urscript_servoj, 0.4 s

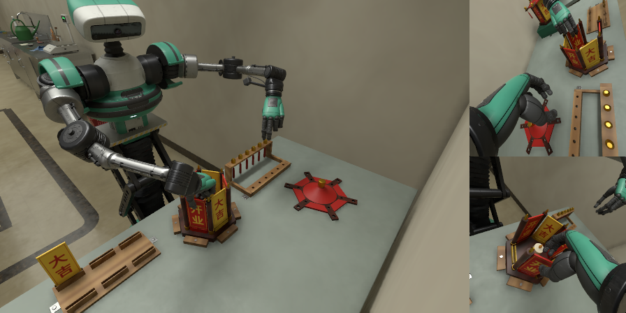R joints 74 13 -58 37 99 -98 -91, 542 -82 152, -10 4 -99, -42 90 8, 28, tips 15 25 124, 24 68 125, 6 68 125, -10 41 66, -22 39 60. L joints 75 62 -64 87 101 -69 -34, 536 272 242, 0 0 -100, -58 81 0, 34, tips 15 -22 124, 24 -71 125, 6 -71 126, -10 -40 66, -21 -39 59. Torso joints 348. Base. Camera 1018 -415 689, -57 61 -55, 73 68 -1
servoj([1.2878, 0.2241, -1.0179, 0.6496, 1.7296, -1.7190, -1.5924]) # right
rq_move(180) # right
set_thumb([0.015, 0.025, 0.124]) # right
set_index([0.024, 0.068, 0.125]) # right
set_middle([0.006, 0.068, 0.125]) # right
set_ring([-0.010, 0.041, 0.066]) # right
set_little([-0.022, 0.039, 0.060]) # right
servoj([1.3073, 1.0782, -1.1249, 1.5236, 1.7687, -1.1960, -0.5860]) # left
rq_move(166) # left
set_thumb([0.015, -0.022, 0.124]) # left
set_index([0.024, -0.071, 0.125]) # left
set_middle([0.006, -0.071, 0.126]) # left
set_ring([-0.010, -0.040, 0.066]) # left
set_little([-0.021, -0.039, 0.059]) # left
set_torso([0.348])
set_base([0.000, 0.000, 0.0000])

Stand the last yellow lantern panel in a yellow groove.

servoj([1.3027, 0.2161, -1.0166, 0.6121, 1.7273, -1.7321, -1.6143]) # right
rq_move(181) # right
set_little([-0.021, 0.039, 0.059]) # right
set_index([0.024, -0.071, 0.126]) # left
set_ring([-0.010, -0.040, 0.065]) # left
set_little([-0.022, -0.040, 0.059]) # left
set_base([0.000, 0.000, 0.0003])
